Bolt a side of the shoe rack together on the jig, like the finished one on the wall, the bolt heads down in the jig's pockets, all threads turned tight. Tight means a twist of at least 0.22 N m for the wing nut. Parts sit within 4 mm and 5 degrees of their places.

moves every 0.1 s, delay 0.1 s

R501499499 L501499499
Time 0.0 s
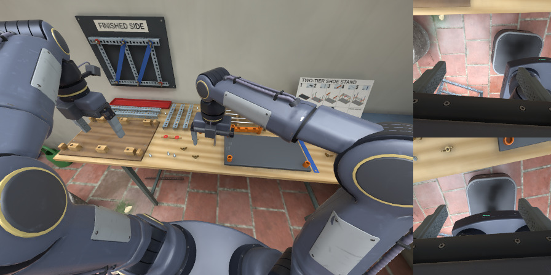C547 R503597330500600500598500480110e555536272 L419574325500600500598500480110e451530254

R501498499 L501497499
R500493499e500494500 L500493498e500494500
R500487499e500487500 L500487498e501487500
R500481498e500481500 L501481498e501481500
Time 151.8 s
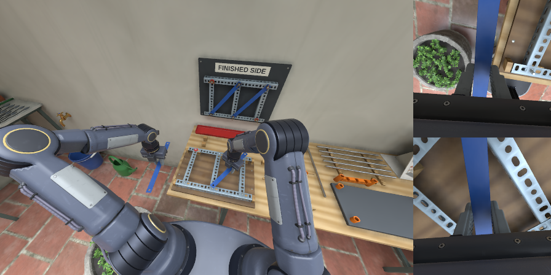C547 R533681352500600500570500428024e542560304 L435659350500600500599500489024e400558294

R501499499
hold
R501500499
R501503499
R500506498500500501500
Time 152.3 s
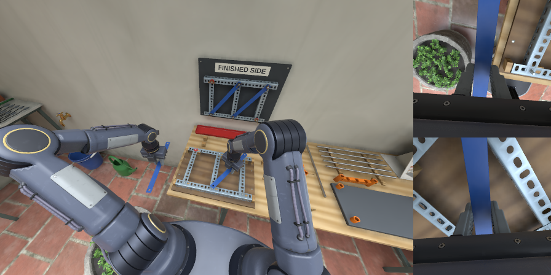C547 R533682352500600500570500428024e542561305 L435659350500600500599500489024e400558294

R500508498
R501507499
R501505500
R501504499
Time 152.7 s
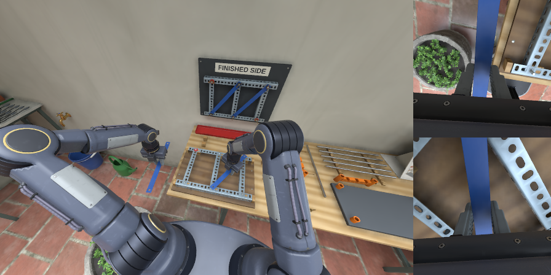C547 R533685351499600500569500428024e542563306 L435659350500600500599500489024e400558294

R500505499
R500505498
R501505499
R501504499
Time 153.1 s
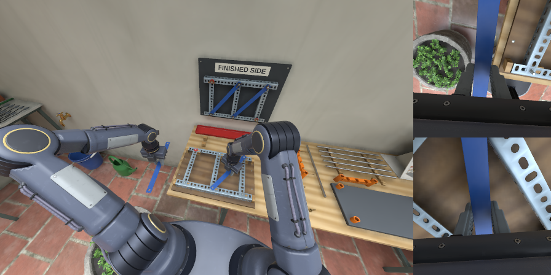C547 R533687352499600500570500428024e542564307 L435659350500600500599500489024e400558294

R501505499
R501504499
R501503499
hold
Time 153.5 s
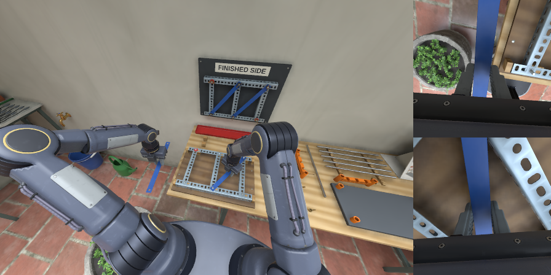C547 R533690351499600500569500428024e542566308 L435659350500600500599500489024e400558294

hold
hold
R500499499500500500514
hold
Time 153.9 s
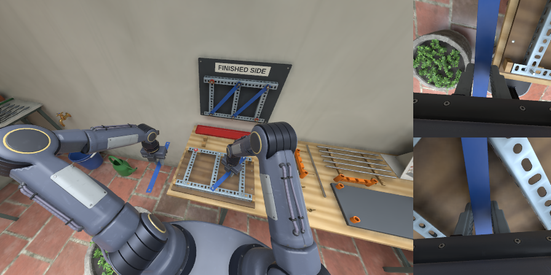C547 R533690352500600500569500428024e541566309 L435659350500600500599500489024e400558294

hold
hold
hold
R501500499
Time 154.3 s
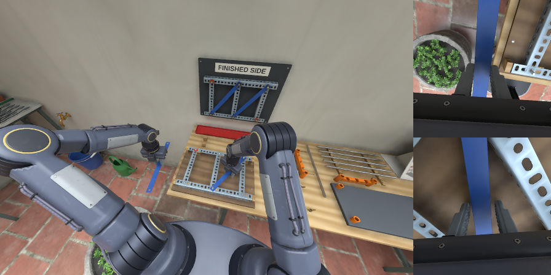C547 R533690352500600500569500428038e541566308 L435659350500600500599500489024e400558294

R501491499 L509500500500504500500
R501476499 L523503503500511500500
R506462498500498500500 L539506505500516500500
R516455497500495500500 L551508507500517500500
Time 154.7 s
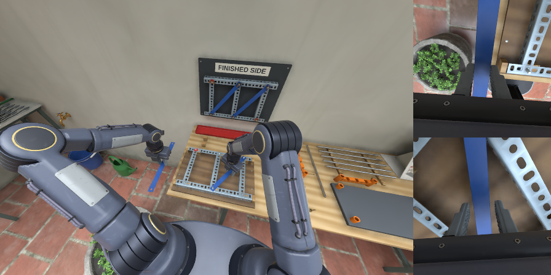C547 R533684352500600500570500428038e542563306 L441660351500600500598500479024e401559297

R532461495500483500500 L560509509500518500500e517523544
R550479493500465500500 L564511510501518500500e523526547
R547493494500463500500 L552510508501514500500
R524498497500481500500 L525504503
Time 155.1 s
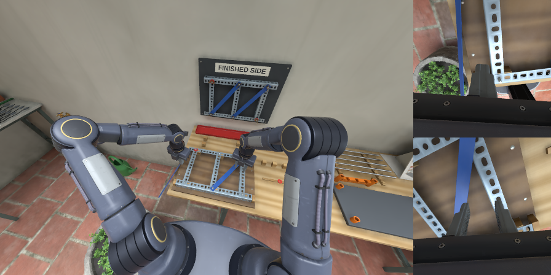C547 R548671350500600500590500456038e554553298 L466665355500600500589500454000e408568314

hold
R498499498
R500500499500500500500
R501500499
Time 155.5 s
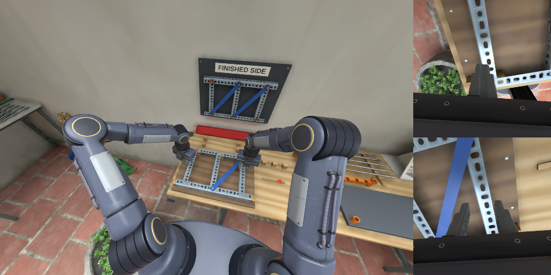C547 R551671349500600500594500465038e560553298 L469666356500600500588500452000e411570319

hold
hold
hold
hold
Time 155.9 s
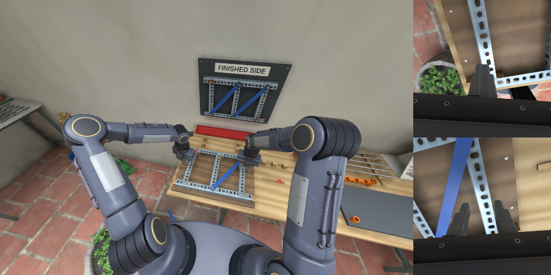C547 R551671349500600500594500465038e560553298 L469666356500600501588500452000e411570318

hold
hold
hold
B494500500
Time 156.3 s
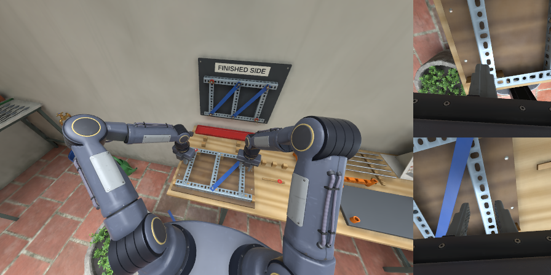C547 R551671349500600500594500465038e560553298 L469666356500600500588500452000e411570318

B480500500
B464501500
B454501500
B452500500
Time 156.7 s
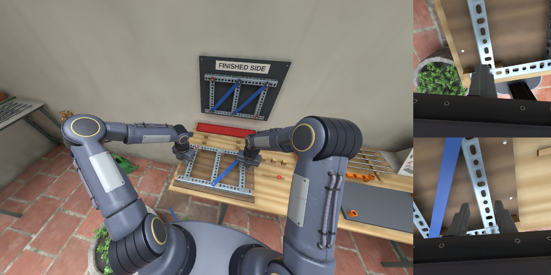C547 R551671348499600500594500465038e559553296 L469666355500600500588500452000e410569316

B459500500
B474500500
hold
hold
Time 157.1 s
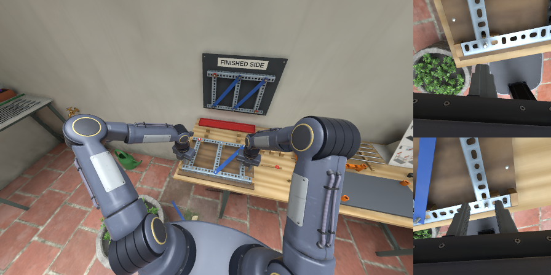C547 R552671350500600501594501465038e560553300 L469666357500600501588500452000e412570321

hold
hold
hold
hold
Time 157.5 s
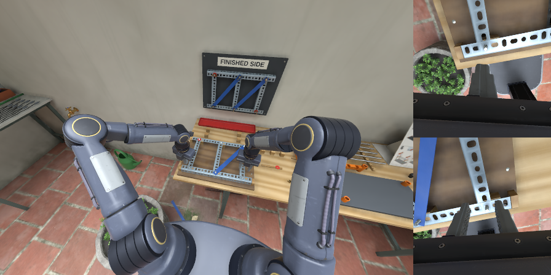C547 R551671349500600500594500465038e560553298 L469666356500600500588500452000e411570318

hold
hold
R507494491 L489499502500495500538
R515488482500501500500 L477498506500489500500
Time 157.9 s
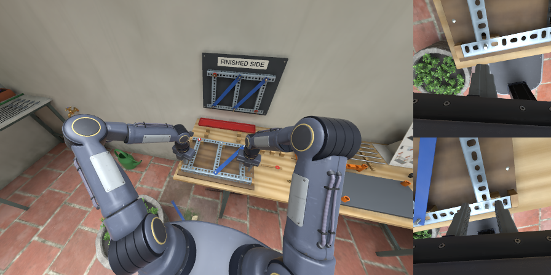C547 R552671349500600500594500465038e560553298 L469666356500600500588500453000e411570318

R522484474 L465497509500486500500
R528485469 L457497512500487500500
R534488464500501500500 L450497514500487500500e481500483
R537493463 L449497514500487500500e482503485
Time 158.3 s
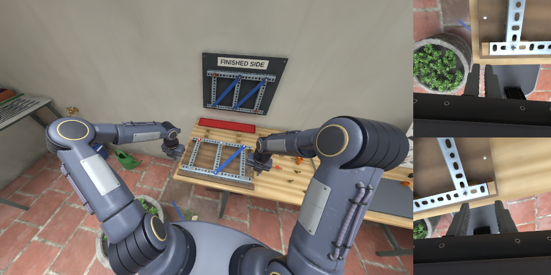C547 R562665338499600501593501464038e565547289 L453665361500600500595500470014e406568313

R541497461 L447497515500486500500e484503486
R541499461 L447498516500487501500e486504488
R541500461500501500500 L447501515500487501500e488507492
R540500462 L449507514501487500500e488511496
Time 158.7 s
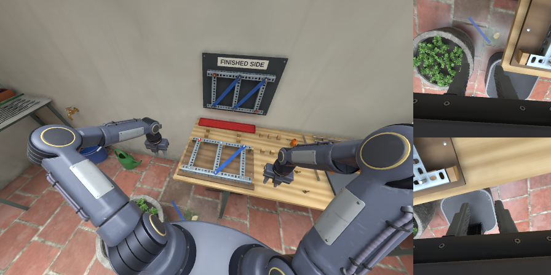C547 R577664324499600500593501464038e575542277 L433664367500600500599500488038e399569307

R540500462 L455519513501487500500e488518502
R540500462499501499500 L464533510500487501500
R541500462 L477545506500486501500
R542500462500501500500 L490551503500487500500
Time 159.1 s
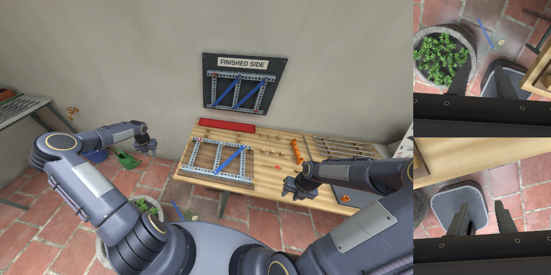C547 R595664306500600500592500462038e583540265 L412675373500600500600500509038e394576307

R542501461500501500500 L498555501501487500500e497533517
R540501462 L501555499501487501500e499534517
R536500466 L502554499500487501500e502534517
R532500470500501499500 L502554499500487500500e503536516
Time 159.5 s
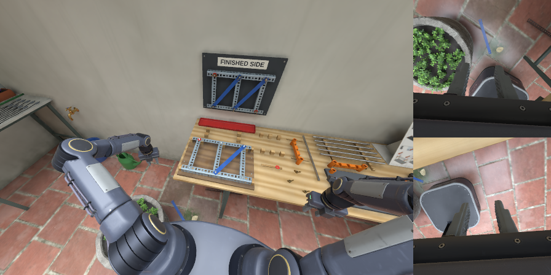C547 R611664292499600500592501461038e588539256 L411696374500600500596500527038e393590314

R526500476 L502554499501487500500e504538515
R519500482500501500500 L501554499501487500500
R510500490 L502554499501487500500
L502555499500487500500
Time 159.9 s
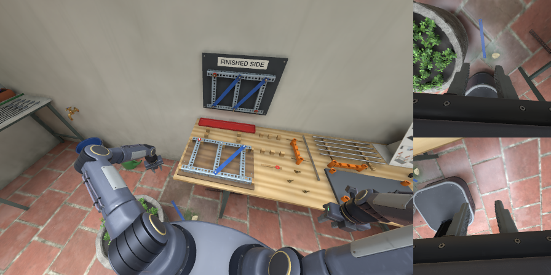C547 R623664281500600500592500460038e590540252 L411722374500600500588500547038e394606321

R500499499 L502555499500488500500e510548508
L501555499501490500500
L501555499
L501554499
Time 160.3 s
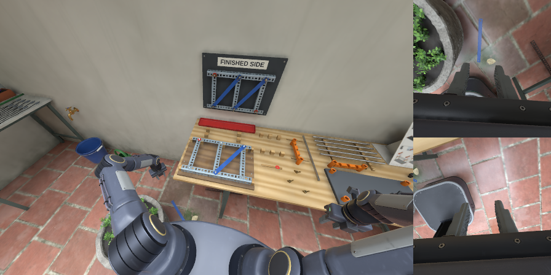C547 R623664280500600500592500460038e590540252 L412746374500600500580500561038e399625324

L501549500
R500500499 L501543499
L501535499
L500524500
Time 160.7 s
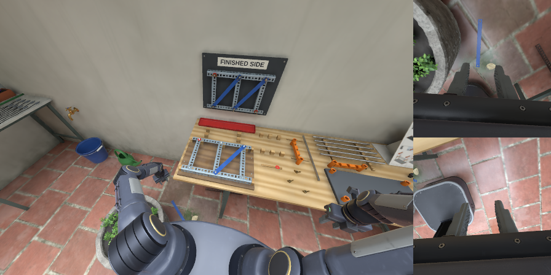C547 R623664280500600500592500460038e590540252 L413767373500600500580500560038e407646324

L500512500
L500504500
hold
hold
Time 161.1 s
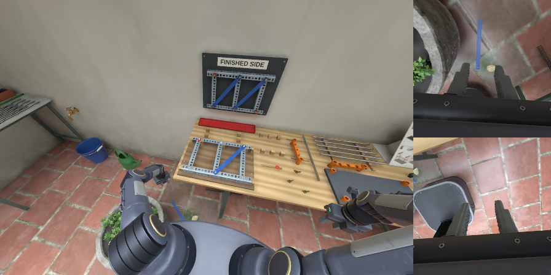C547 R623664280500600500592500460038e590540252 L413772374500600500580500560038e412654323

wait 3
R499500500
hold
L499499500
hold
hold
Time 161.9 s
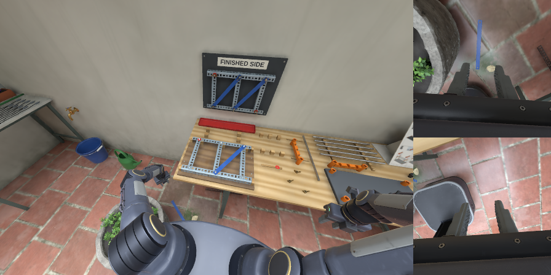C547 R622664281500600500592500460038e590540252 L412772374500600500580500560038e412654323

R500500499
R500502499e500503501 L501502499e500505499
R500506499e500507501 L501506499e500508499
R500510499e500511500 L500509499e500511500
R500512499e500513500 L500511500e500513500
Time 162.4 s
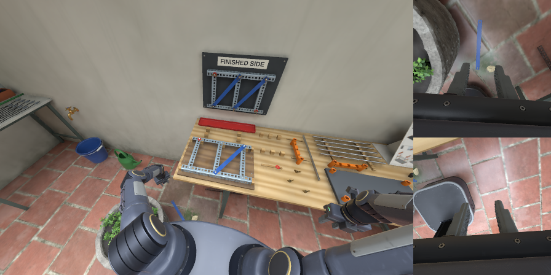C547 R622664281500600500592500460038e590541252 L413772374500600500580500560038e412655322

R500515499e499516500 L500515500e500517500
R500519499e499520500 L500519499e501520500
R500521499e501522501 L500521499e502522500
R500523499e502522503 L500523500e505525500
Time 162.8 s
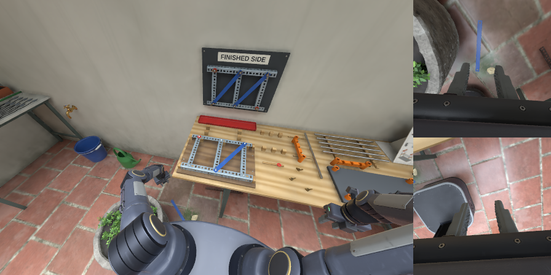C547 R622665281500600500592500460038e590540252 L412772374500600500580500560038e412654322

R500524499e502522504 L500524500e505526499
R500523499e502522503 L500522499e503525499
R500520499e501521501 L500519499e501521500
R500519499e500520500 L500519499e501520500
